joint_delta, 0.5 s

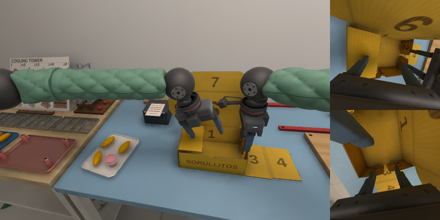R joints 91 48 -102 104 87 -79 -38, 776 -234 888, 2 0 -100, 100 8 2, 53. L joints 84 26 -91 103 77 -64 81, 760 -107 918, 19 -36 -91, 0 -93 37, 88. Torso joints 644. Camera 304 -144 1310, 78 30 -55, 30 -95 -9

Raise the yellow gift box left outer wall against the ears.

R490497495492501505497502 L503645537593504547439460
